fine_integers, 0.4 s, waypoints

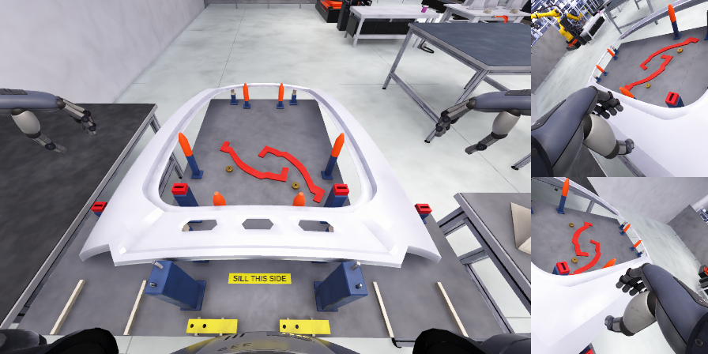R 481 -440 401, 7 5 -100, 82 57 8, 52, tips 15 14 124, 21 80 125, 4 81 125, -13 81 122, -28 83 109. L 481 440 401, 7 -5 -100, -82 57 -8, 52, tips 15 -13 124, 21 -80 126, 4 -81 125, -12 -81 122, -27 -83 109. Base. Head 0 50. Camera 129 0 687, 64 0 -77, 0 -100 0
48096,-43963,40090,14315,27543,1181,5212,1540,1352,12431,2111,8045,12512,391,8083,12546,-1255,8134,12192,-2765,8277,10930,48117,43981,40141,-14307,27523,-1127,5240,1486,-1313,12447,2111,-8030,12550,411,-8076,12518,-1236,-8122,12191,-2737,-8292,10902,0,0,0,13,8737

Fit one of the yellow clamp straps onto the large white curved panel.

47971,-43969,40152,14283,27515,1195,5181,1533,1309,12430,2117,8087,12510,388,8067,12544,-1258,8114,12190,-2762,8358,10928,47995,43982,40204,-14299,27501,-1141,5231,1517,-1365,12424,2114,-7994,12549,409,-8070,12516,-1241,-8166,12188,-2745,-8285,10903,-10808,-12,23,11,8737
